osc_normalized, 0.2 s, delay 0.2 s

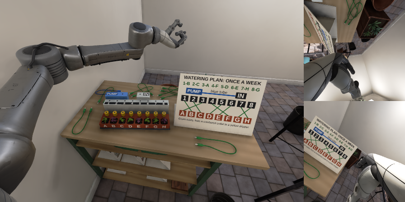R 451 -490 316, 0 0 -100, 100 0 0, 74, tips 9 -10 133, 17 112 134, 7 47 81, -11 44 71. L 816 -22 460, 63 -62 46, -4 56 82, 12, tips 16 -31 123, 18 -71 124, 6 -47 80, -11 -44 71. Base. Head 10 42. Camera 137 12 600, 73 12 -67, 17 -99 0

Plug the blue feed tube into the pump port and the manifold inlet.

[0.000, 0.000, 0.000, 0.000, 0.000, 0.000, -0.42, 0.000, 0.000, 0.000, 0.000, 0.000, 0.000, 0.000, 0.000, 0.000, 0.000, 0.000, 0.000, 0.125, 0.165, 0.015, -0.151, 0.154, 0.116, 0.77, 0.000, 0.000, 0.000, 0.000, 0.000, 0.000, 0.000, 0.000, 0.000, 0.000, 0.000, 0.000, 0.000, 0.000, 0.000, 0.000, 0.000]
